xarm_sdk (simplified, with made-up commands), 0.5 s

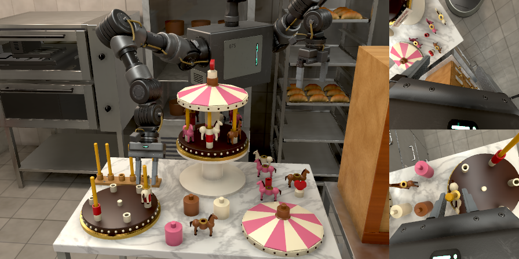R 430 -646 127, 36 -31 -88, -65 -76 0, 38. L 527 -26 362, 0 0 -100, 0 100 0, 110. Base. Camera 1377 -1088 755, -76 51 -40, 56 83 -2
right.set_servo_cartesian([429.5, -646.0, 127.4, -179.9, -28.3, -40.6])
right.set_gripper_position(291)
left.set_servo_cartesian([527.3, -26.2, 362.0, 179.9, -0.1, 180.0])
left.set_gripper_position(850)
base.move(0.0, 0.0, 0.0)

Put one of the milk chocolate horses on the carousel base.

right.set_servo_cartesian([407.3, -664.2, 234.2, -180.1, -26.6, -48.4])
left.set_servo_cartesian([526.7, -25.4, 362.4, 180.0, 0.0, 180.0])
base.move(-0.2, 0.0, 0.0)
